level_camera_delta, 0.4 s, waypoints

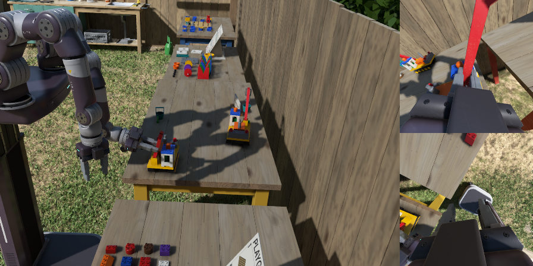R -330 696 1017, 0 100 1, -75 0 -66, 56. L -153 740 1288, 96 28 -7, -22 53 -82, 17. Base. Camera 1677, 2 46 89, 100 -4 0

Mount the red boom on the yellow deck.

R500500500499501499499 L492503497508501482483 B500500500
